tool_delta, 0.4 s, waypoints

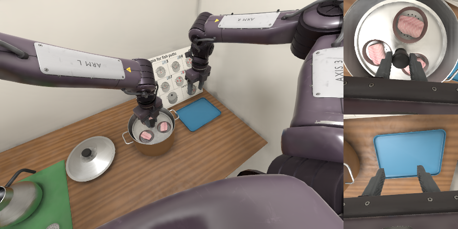R 117 440 505, 0 100 0, 83 0 56, 59. L -91 483 336, 0 100 0, 67 0 74, 30. Base. Camera 623, 0 79 62, 100 0 0

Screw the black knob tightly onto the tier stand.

R501500500 L501500501500500506513 B500500500
